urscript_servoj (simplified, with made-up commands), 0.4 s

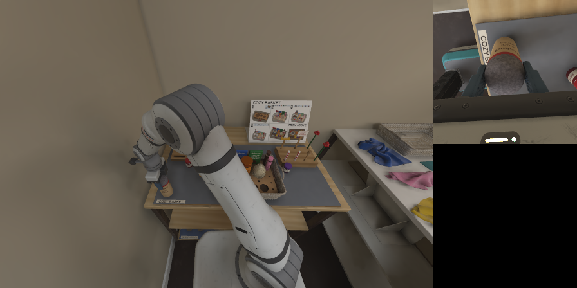R joints -51 31 107 0 42 -36, 386 398 129, 0 -1 -100, 100 -5 0, 55. Torso joints 553. Base. Camera 6 148 747, 71 -2 -70, -3 -100 0
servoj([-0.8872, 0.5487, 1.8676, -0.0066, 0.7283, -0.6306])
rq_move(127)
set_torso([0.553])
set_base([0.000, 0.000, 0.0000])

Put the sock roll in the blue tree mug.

servoj([-0.8067, 0.4159, 1.9230, -0.0066, 0.8044, -0.7113])
rq_move(150)
set_base([0.000, 0.000, -0.0001])
